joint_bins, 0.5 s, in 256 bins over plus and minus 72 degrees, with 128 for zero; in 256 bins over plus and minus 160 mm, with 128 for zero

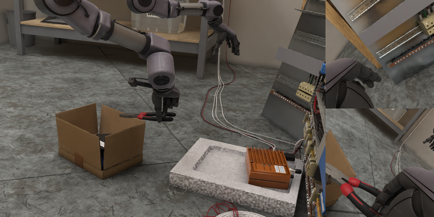R joints -47 11 115 54 -48 -77, 134 -203 222, 6 9 -99, 56 82 10, 6, tips 15 38 124, 22 60 126, 5 60 124, -12 43 55, -28 40 50. L joints 23 -10 67 -12 -54 5, 618 187 326, 0 0 -100, -100 0 0, 96, tips 15 12 123, 26 -105 124, 5 -106 125, -16 -106 122, -40 -102 103. Torso joints 23. Base. Camera -349 -1236 662, 40 85 -34, 91 -41 5

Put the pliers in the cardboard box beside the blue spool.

128 124 129 127 102 100 0 128 128 128 128 128 128 128 128 128 128 128 128 128 128 128 128 128 128 128 128 128 255 128 128 128 128 128 128 128 128 128 128 128 128 128 128 128 128 128 128 128
